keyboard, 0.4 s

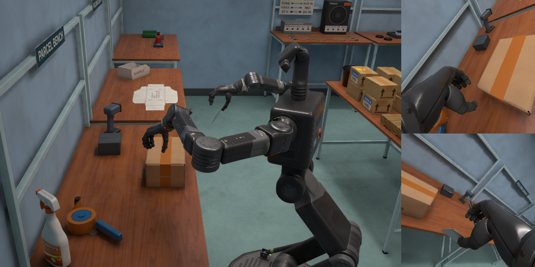R 104 752 1952, -38 92 6, -90 -39 18, 52, tips 15 8 124, 21 76 126, 4 76 125, -12 76 122, -27 79 109. L -161 788 1532, -6 100 5, 83 8 -55, 45, tips 15 -15 125, 21 -75 125, 4 -75 126, -13 -76 122, -27 -78 109. Base. Camera 1012, 1 42 91, 100 -3 0

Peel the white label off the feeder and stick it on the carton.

R> a58 f7 s59 i1 q3 j7 x8 index 0 -7 0 middle 0 -6 0 ring 0 -8 0 little 0 -5 0 L> a48 f36 w85 k4 q1 l6 x15 thumb 0 -6 0 index 0 5 0 middle 0 8 0 ring 0 6 0 little 0 6 0
